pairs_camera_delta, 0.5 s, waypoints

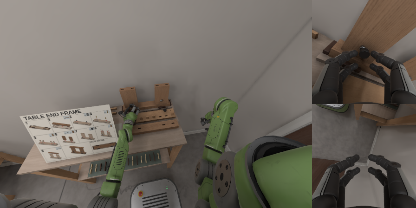R 350 147 710, 7 53 84, -42 -75 51, 20, tips 19 -18 147, 18 18 146, -18 18 147, -18 -18 147. L -177 31 792, -2 -59 80, 80 -49 -34, 30, tips 18 23 147, 18 -23 147, -18 -23 147, -18 23 146. Base. Camera 1544, 0 -66 -75

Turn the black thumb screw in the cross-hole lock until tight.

R: position x=+0 y=+0 z=+0 grip=-1 index index_x=+0 index_y=+0 index_z=+0 middle middle_x=+0 middle_y=+0 middle_z=+0 ring ring_x=+0 ring_y=+0 ring_z=+0 | L: position x=+0 y=+0 z=+1 rotation rx=+0.0 ry=-0.1 rz=+0.1 grip=-23 thumb thumb_x=+0 thumb_y=-4 thumb_z=+0 index index_x=+0 index_y=+6 index_z=+0 middle middle_x=+0 middle_y=+5 middle_z=+0 ring ring_x=+0 ring_y=-5 ring_z=+0 | base forward=+0 left=+0 turn_left=+0.0
